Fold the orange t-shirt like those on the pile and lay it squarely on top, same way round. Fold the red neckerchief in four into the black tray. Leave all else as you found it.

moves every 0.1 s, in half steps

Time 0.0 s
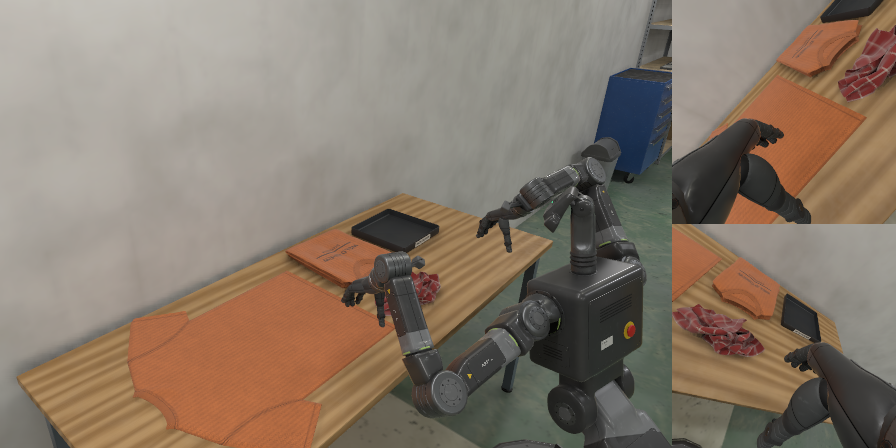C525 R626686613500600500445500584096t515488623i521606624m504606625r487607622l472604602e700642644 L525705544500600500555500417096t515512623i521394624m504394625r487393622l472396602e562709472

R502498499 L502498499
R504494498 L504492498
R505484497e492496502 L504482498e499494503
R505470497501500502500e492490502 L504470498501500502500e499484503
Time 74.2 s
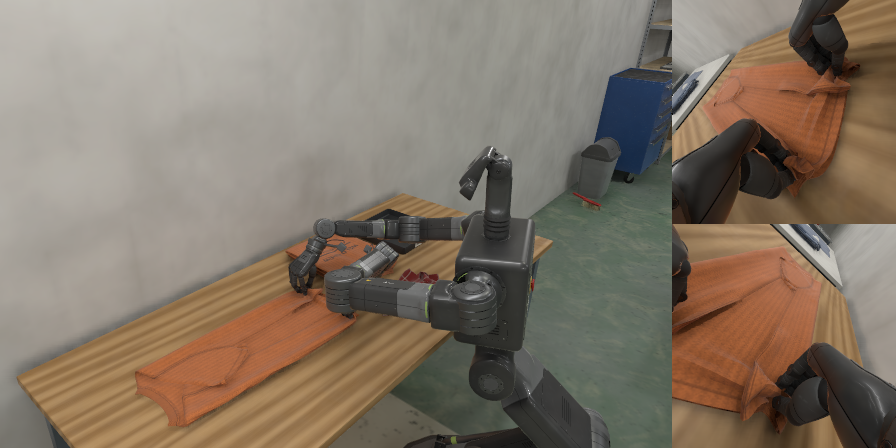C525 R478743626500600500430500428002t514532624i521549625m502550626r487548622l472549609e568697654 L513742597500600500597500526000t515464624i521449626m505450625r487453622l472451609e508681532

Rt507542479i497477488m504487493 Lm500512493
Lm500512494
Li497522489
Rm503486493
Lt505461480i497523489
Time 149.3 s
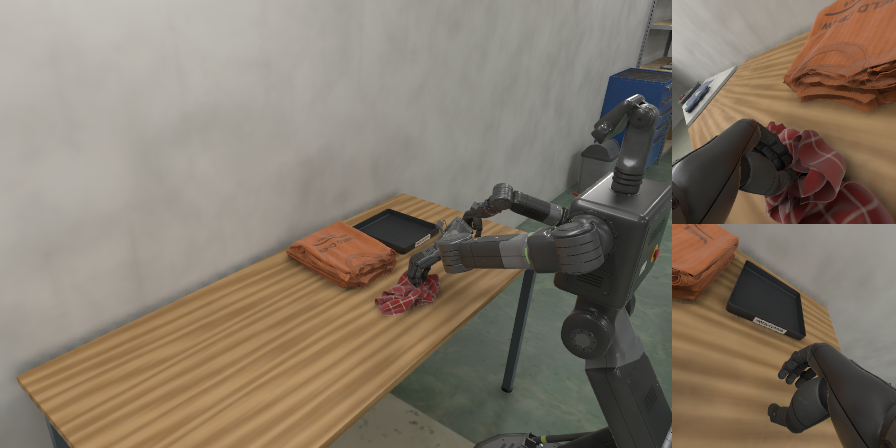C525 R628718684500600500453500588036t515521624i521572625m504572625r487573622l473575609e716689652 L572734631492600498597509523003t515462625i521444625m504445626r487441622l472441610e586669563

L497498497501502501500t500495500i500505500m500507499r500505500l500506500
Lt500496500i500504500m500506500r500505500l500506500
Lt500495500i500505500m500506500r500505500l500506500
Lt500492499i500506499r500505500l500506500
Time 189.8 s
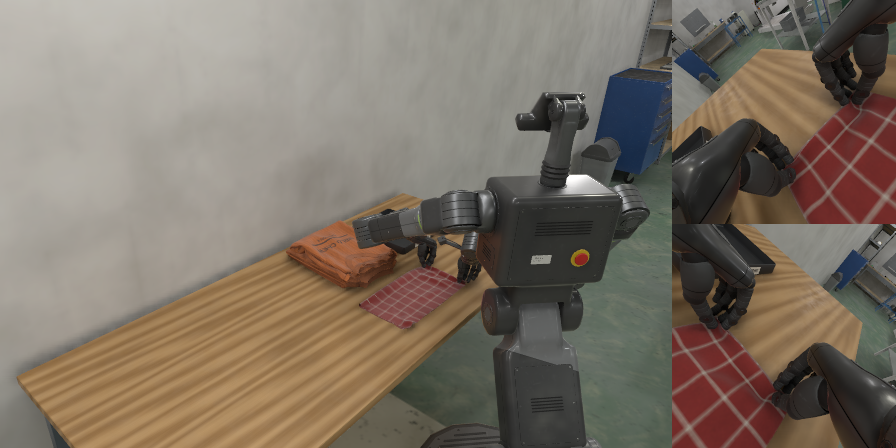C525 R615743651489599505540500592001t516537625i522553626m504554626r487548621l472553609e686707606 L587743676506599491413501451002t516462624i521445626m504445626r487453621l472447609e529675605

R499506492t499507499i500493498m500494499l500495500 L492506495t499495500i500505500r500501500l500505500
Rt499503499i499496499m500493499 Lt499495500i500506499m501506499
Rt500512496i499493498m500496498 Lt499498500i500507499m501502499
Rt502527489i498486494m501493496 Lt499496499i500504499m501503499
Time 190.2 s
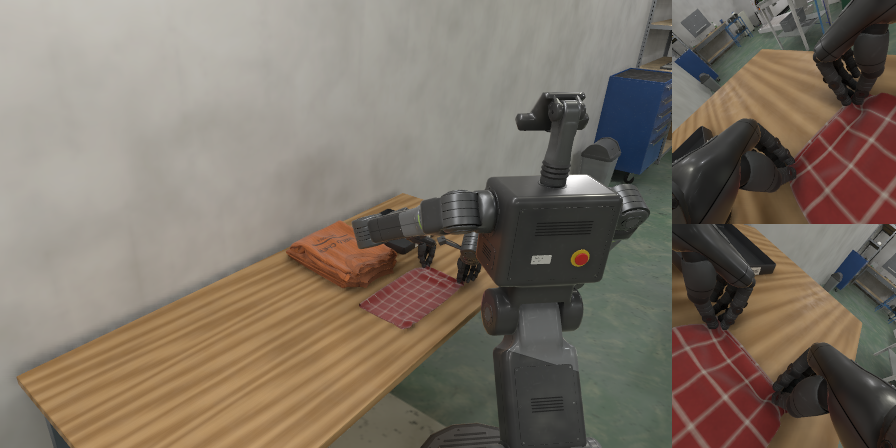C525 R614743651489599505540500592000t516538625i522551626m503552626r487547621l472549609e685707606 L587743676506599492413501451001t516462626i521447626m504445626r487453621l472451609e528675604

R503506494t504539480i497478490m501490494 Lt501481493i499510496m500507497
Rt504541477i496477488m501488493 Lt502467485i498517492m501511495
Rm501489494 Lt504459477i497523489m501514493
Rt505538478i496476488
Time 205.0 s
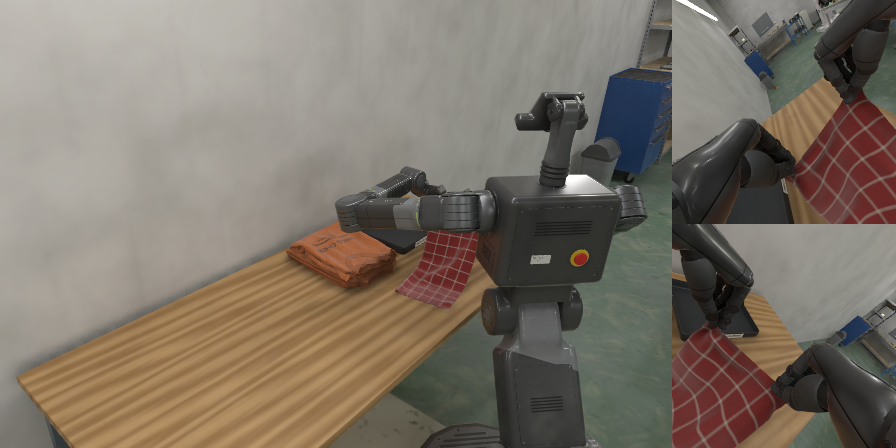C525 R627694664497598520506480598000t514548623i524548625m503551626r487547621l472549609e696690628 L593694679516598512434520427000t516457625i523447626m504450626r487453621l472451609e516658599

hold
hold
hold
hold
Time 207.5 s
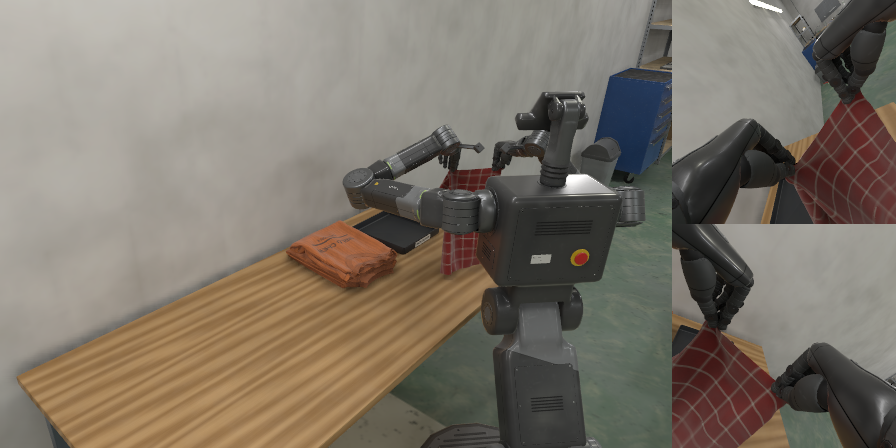C525 R640647678489592537467461586000t514548623i524548625m503551626r487547621l472549609e710666641 L603647678510592537467538414000t516457625i523447627m504450626r487453621l472451609e522642611

R517436512508486501500 L517438494508486501500
R515442510508488501500 L517442494506486501500e524462525
R511452509506490501500 L513452495506490501500e520466518
R509464507504492498500 L508464497504492500500e513472511
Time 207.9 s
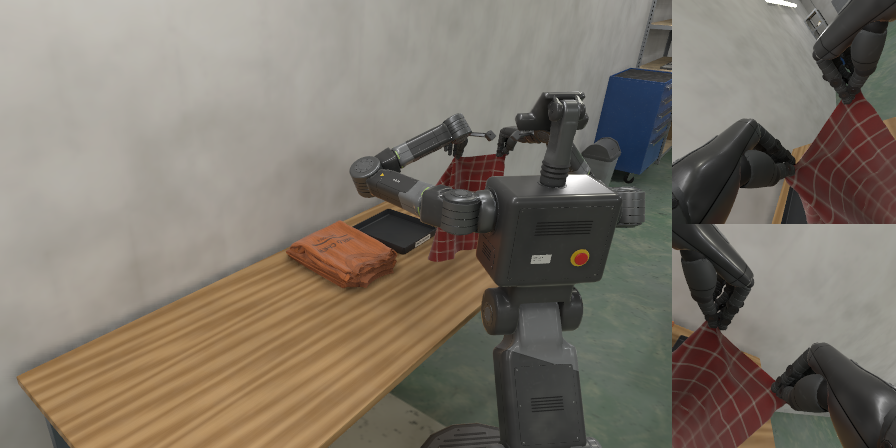C525 R643636681486590540460457581000t514548623i524548625m503551626r487547621l472549609e712660643 L606636678506591542475542413000t516457625i522447627m504450626r487453621l472451609e527635616

L504480496e509486507
R502492498
hold
hold
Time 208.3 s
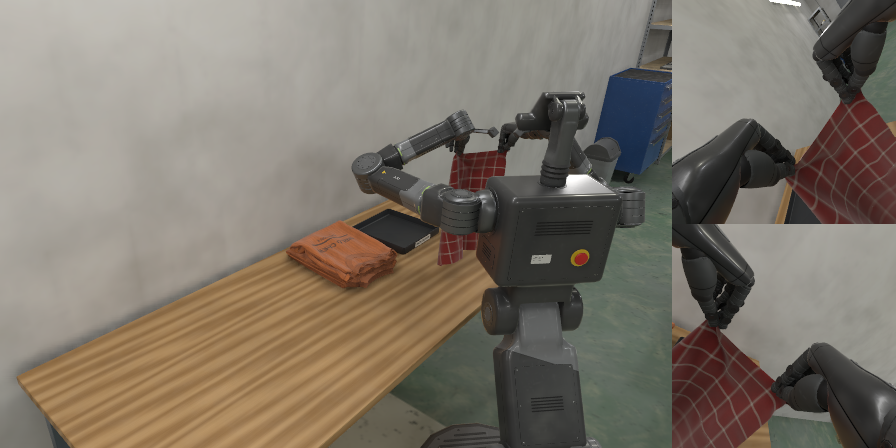C525 R643633682485590541458457580000t514548623i524548625m503551626r487547621l472549609e713659643 L606633678506590543476543413000t516457625i522447627m504450626r487453621l472451609e528633617

hold
hold
hold
hold
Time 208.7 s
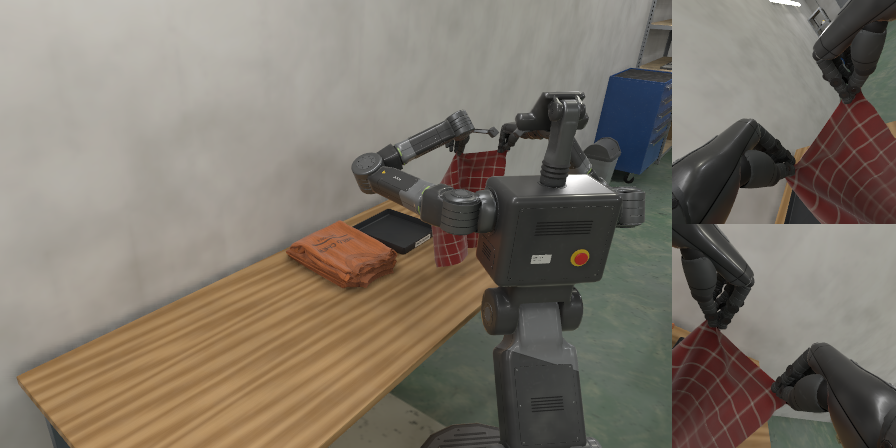C525 R643633682485590541458457580000t514548623i524548625m503551626r487547621l472549609e713659643 L606633678506590543476543413000t516457625i522447627m504450626r487453621l472451609e528633617

hold
hold
hold
hold
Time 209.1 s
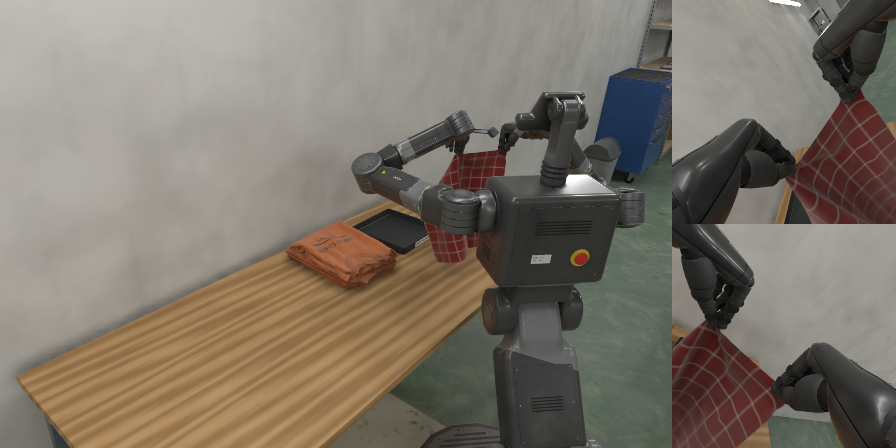C525 R643633682485590541458457580000t514548623i524548625m503551626r487547621l472549609e713659643 L606633678506590543476543413000t516457625i522447627m504450626r487453621l472451609e528633617

hold
hold
hold
hold
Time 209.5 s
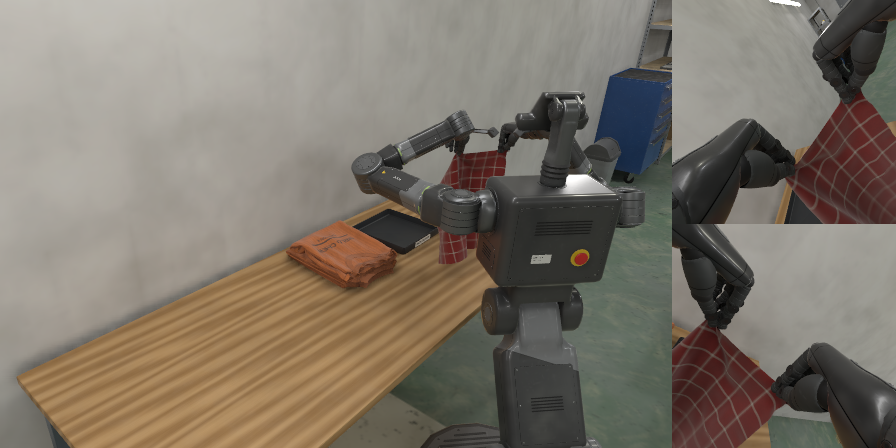C525 R643633682485590541458457580000t514548623i524548625m503551626r487547621l472549609e713659643 L606633678506590543476543413000t516457625i522447627m504450626r487453621l472451609e528633617

hold
hold
hold
hold
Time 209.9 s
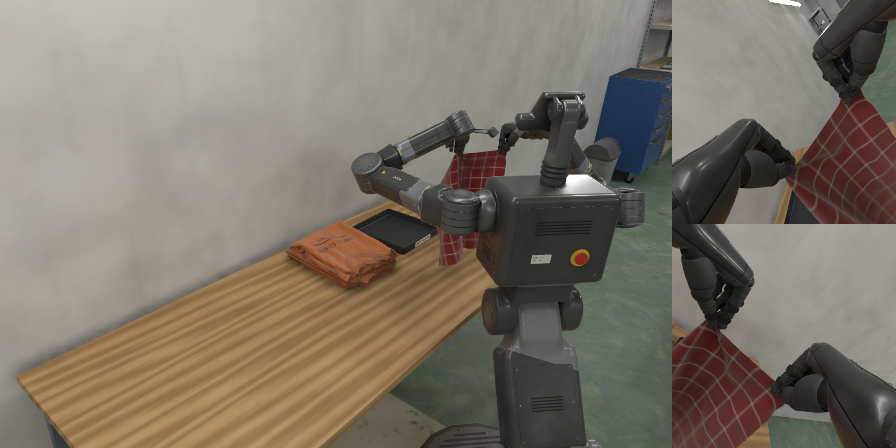C525 R643633682485590541458457580000t514548623i524548625m503551626r487547621l472549609e713659643 L606633678506590543476543413000t516457625i522447627m504450626r487453621l472451609e528633617

hold
hold
hold
hold
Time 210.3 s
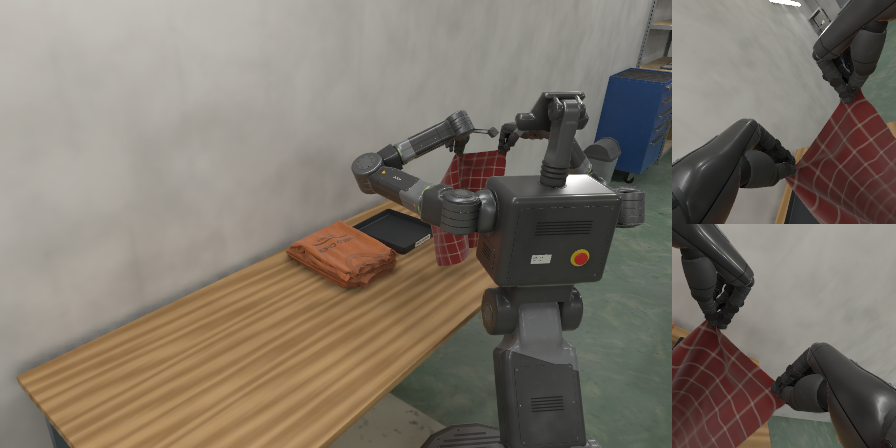C525 R643633682485590541458457580000t514548623i524548625m503551626r487547621l472549609e713659643 L606633678506590543476543413000t516457625i522447627m504450626r487453621l472451609e528633617

hold
hold
hold
hold
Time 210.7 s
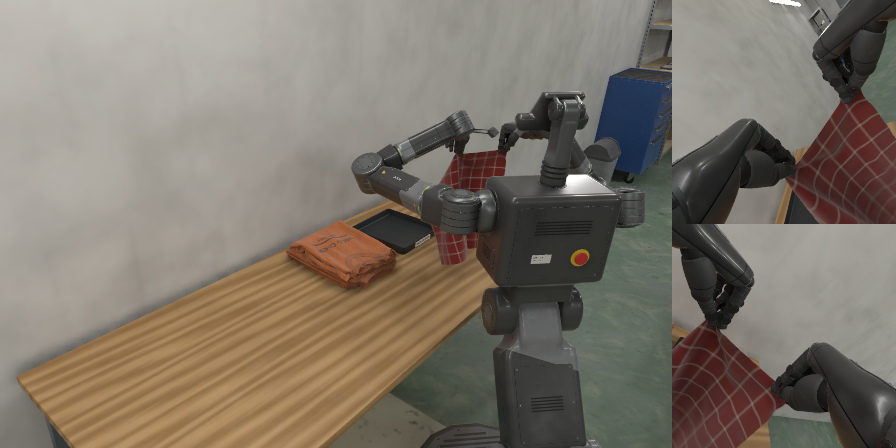C525 R643633682485590541458457580000t514548623i524548625m503551626r487547621l472549609e713659643 L606633678506590543476543413000t516457625i522447627m504450626r487453621l472451609e528633617

hold
hold
hold
hold
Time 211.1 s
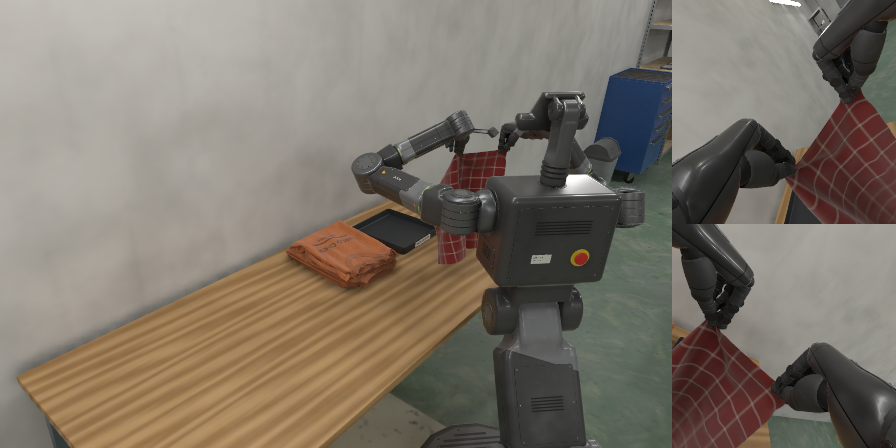C525 R643633682485590541458457580000t514548623i524548625m503551626r487547621l472549609e713659643 L606633678506590543476543413000t516457625i522447627m504450626r487453621l472451609e528633617

hold
hold
hold
hold
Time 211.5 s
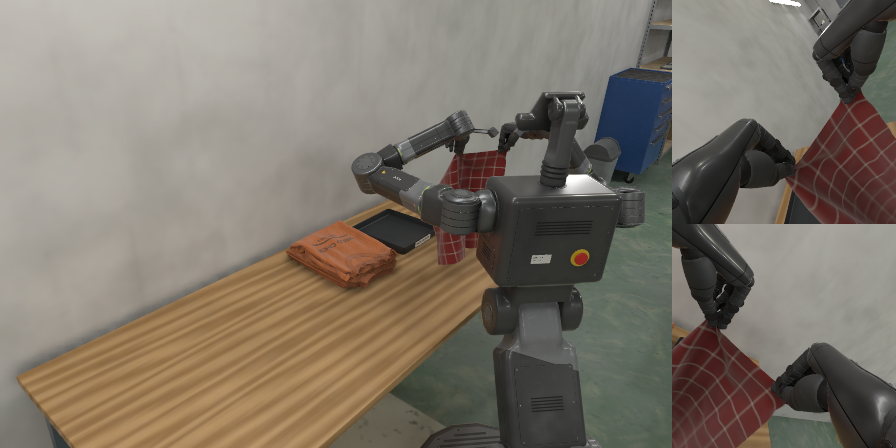C525 R643633682485590541458457580000t514548623i524548625m503551626r487547621l472549609e713659643 L606633678506590543476543413000t516457625i522447627m504450626r487453621l472451609e528633617

hold
hold
hold
hold
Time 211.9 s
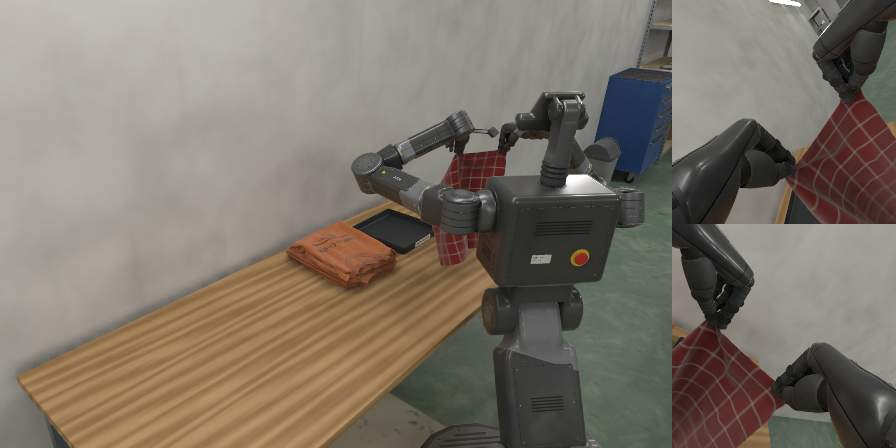C525 R643633682485590541458457580000t514548623i524548625m503551626r487547621l472549609e713659643 L606633678506590543476543413000t516457625i522447627m504450626r487453621l472451609e528633617

hold
hold
hold
hold
hold
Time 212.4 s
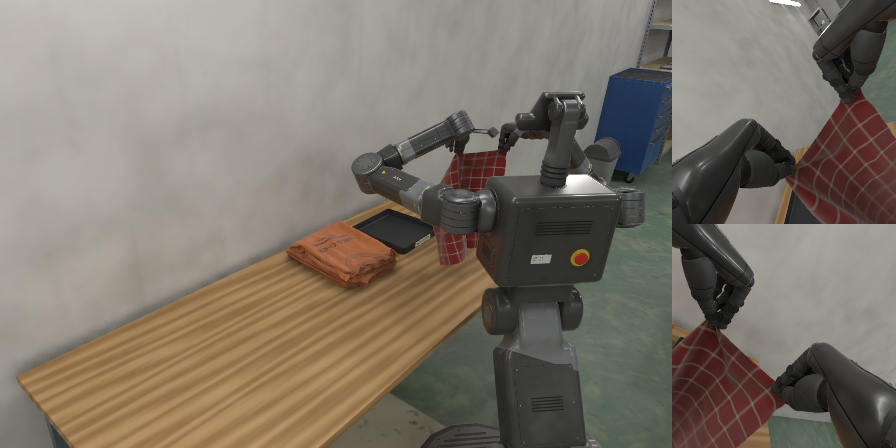C525 R643633682485590541458457580000t514548623i524548625m503551626r487547621l472549609e713659643 L606633678506590543476543413000t516457625i522447627m504450626r487453621l472451609e528633617

hold
hold
hold
hold
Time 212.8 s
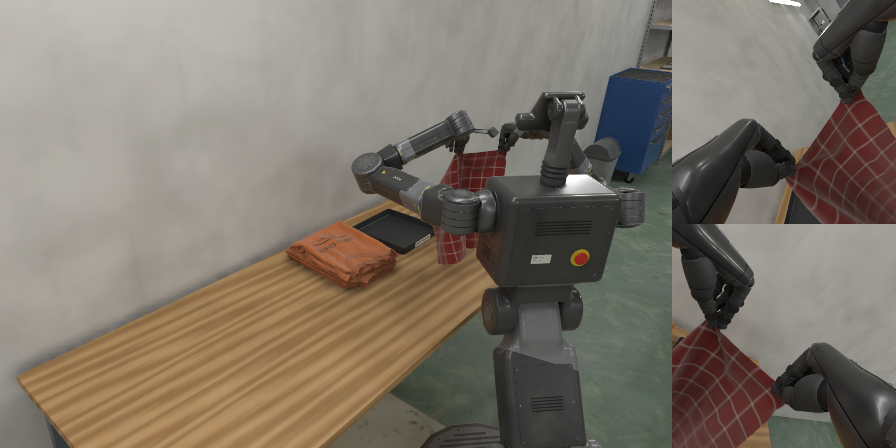C525 R643633682485590541458457580000t514548623i524548625m503551626r487547621l472549609e713659643 L606633678506590543476543413000t516457625i522447627m504450626r487453621l472451609e528633617

hold
hold
hold
hold
hold
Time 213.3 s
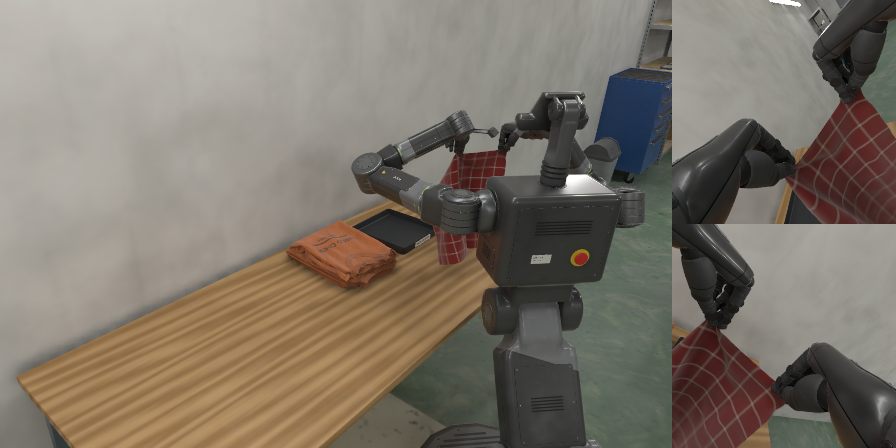C525 R643633682485590541458457580000t514548623i524548625m503551626r487547621l472549609e713659643 L606633678506590543476543413000t516457625i522447627m504450626r487453621l472451609e528633617

hold
hold
hold
hold
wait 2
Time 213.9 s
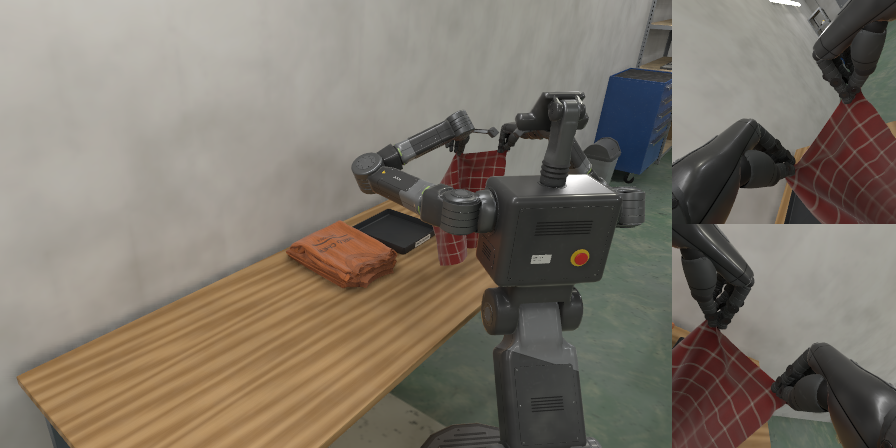C525 R643633682485590541458457580000t514548623i524548625m503551626r487547621l472549609e713659643 L606633678506590543476543413000t516457625i522447627m504450626r487453621l472451609e528633617

hold
hold
hold
hold
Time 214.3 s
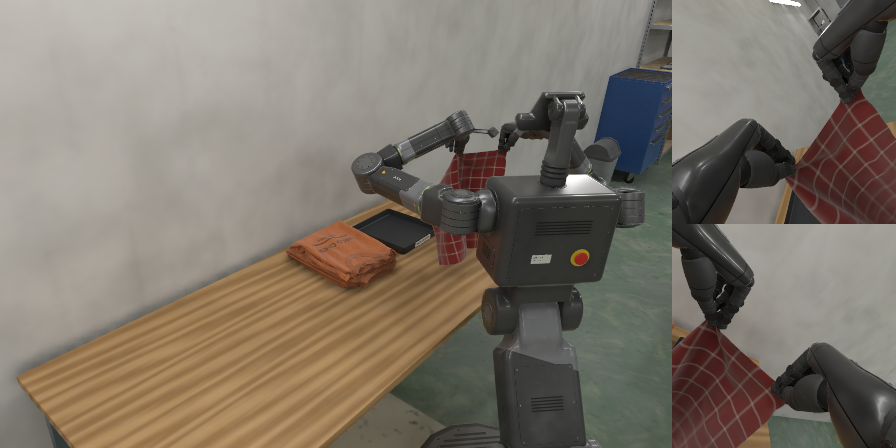C525 R643633682485590541458457580000t514548623i524548625m503551626r487547621l472549609e713659643 L606633678506590543476543413000t516457625i522447627m504450626r487453621l472451609e528633617

hold
hold
hold
hold
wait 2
